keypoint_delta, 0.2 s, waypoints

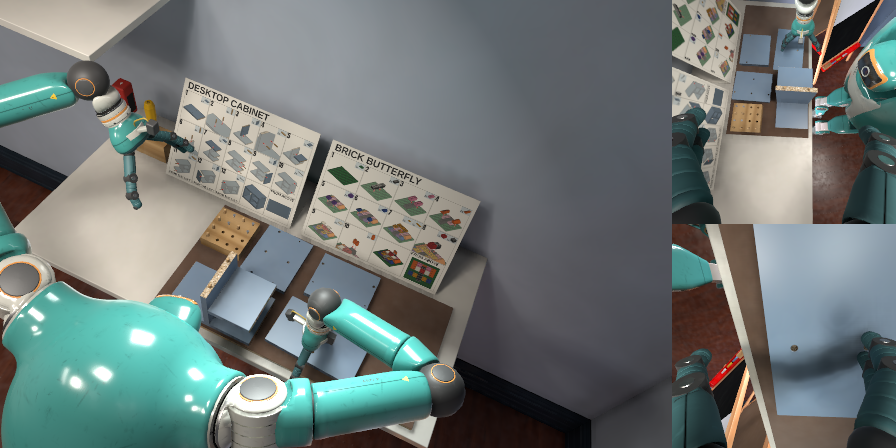R 105 1244 505, -3 100 -6, 46 7 88, 126, tips 0 -87 138, 12 87 139, -12 87 139. L -244 892 735, 52 82 -22, -40 0 -92, 126, tips 0 89 136, 12 -88 138, -12 -88 138. Base. Camera 1284, 11 80 58, 99 -13 0

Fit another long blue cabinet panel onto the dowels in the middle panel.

R501496500500496500496502491t500500500i500494503m500493504 Lt500500501i500500500m500500500 B500500500
